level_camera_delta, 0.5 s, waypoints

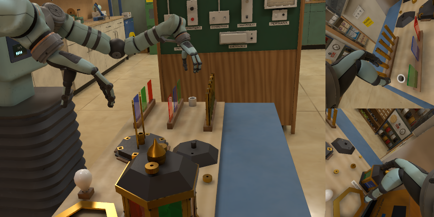R -173 202 609, 0 100 0, 100 0 -5, 81, tips 13 -10 103, 18 89 104, 3 90 105. L 92 316 1283, -1 100 0, -61 0 79, 46, tips 13 -11 105, 18 -69 106, 4 -71 105. Base. Camera 491, -3 35 94, 100 8 0

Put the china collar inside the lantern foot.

R500500500 L500611500500500500498t500500500i500501500m500504500 B500500500
